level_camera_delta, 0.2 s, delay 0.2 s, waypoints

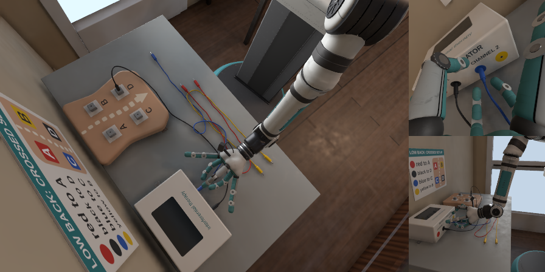R 93 738 55, -73 33 -60, 25 95 21, 53, tips 0 -34 147, 113 -37 129, 20 28 147, -21 28 147, -111 -36 131. Base. Camera 804, 11 95 28, 99 -11 0

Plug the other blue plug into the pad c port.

R510462508501500500501t500500500i500500501m500500500r500500500l497499497 B500500500
